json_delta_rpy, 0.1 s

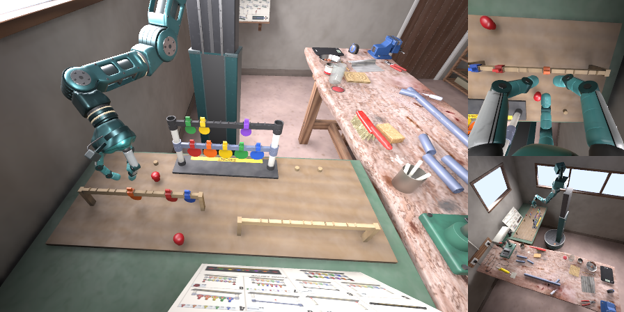R 580 -63 158, 18 2 -98, -29 -95 -8, 30, tips 0 -23 152, 20 11 152, -21 12 152. Base. Camera 888 318 612, -69 -16 -71, -23 97 1

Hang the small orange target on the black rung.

{"arm": {"position": {"x": -0.5, "y": -1.3, "z": -0.2}, "rotation": {"roll": 0.3, "pitch": 0.3, "yaw": -0.3}}}
